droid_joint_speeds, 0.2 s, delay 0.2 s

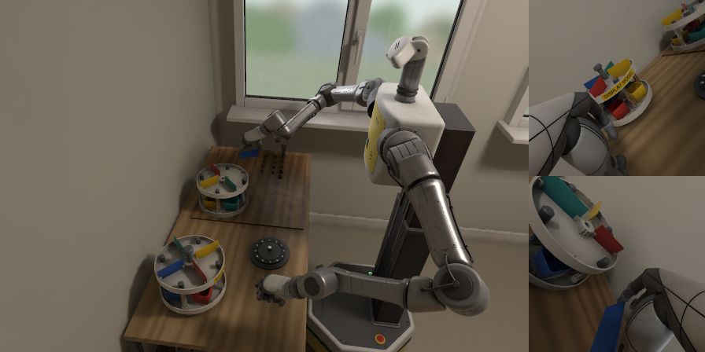R joints 33 63 -59 113 17 -58 45, 631 -333 176, 17 -31 -93, 93 37 4, 60, tips 10 -2 134, 17 102 136, 7 48 67, -11 47 60. L joints -26 73 -14 120 26 -19 36, 440 476 148, 20 -5 -98, -94 27 -21, 12, tips 16 -31 122, 18 -72 124, 7 -47 80, -11 -43 71. Torso joints 811. Base. Camera 394 1145 1129, 9 -80 -59, -99 -12 2

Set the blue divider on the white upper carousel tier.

[0.30, -0.33, -0.12, -0.08, 0.15, -0.05, -0.28, 0.56, 0.000, 0.000, 0.000, 0.000, 0.000, 0.000, 0.000, 0.000, 0.000, 0.000, 0.000, 0.000, 0.00, 0.00, 0.00, 0.00, 0.00, 0.00, 0.00, 0.89, 0.000, 0.000, 0.000, 0.000, 0.000, 0.000, 0.000, 0.000, 0.000, 0.000, 0.000, 0.000, 0.000, 0.000, 0.000, 0.00]
